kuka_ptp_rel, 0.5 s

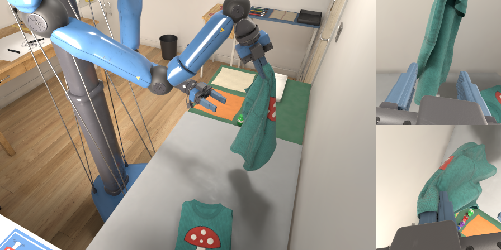R joints -25 49 93 -5 -112 81, 665 32 546, 50 14 -86, -73 -47 -50, 6. L joints -15 -20 115 8 -10 -8, 512 93 328, 95 -28 -11, -29 -96 0, 60. Torso joints 844. Base. Camera 712 -698 958, -29 67 -68, 92 40 1

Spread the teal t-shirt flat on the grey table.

R: GRIP(0.0)
